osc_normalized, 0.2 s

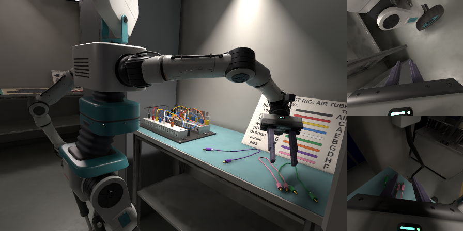R 346 -615 947, -63 -42 -66, -56 83 0, 50. L 63 372 513, 49 -19 -85, -77 36 -52, 30. Base. Camera -325 -834 1207, 65 73 -21, 75 -65 5

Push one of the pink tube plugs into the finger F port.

[-0.013, -0.017, -0.128, -0.012, 0.018, -0.003, 0.21, 0.000, 0.000, 0.000, 0.000, 0.000, 0.000, 0.54, 0.000, 0.000, 0.000]
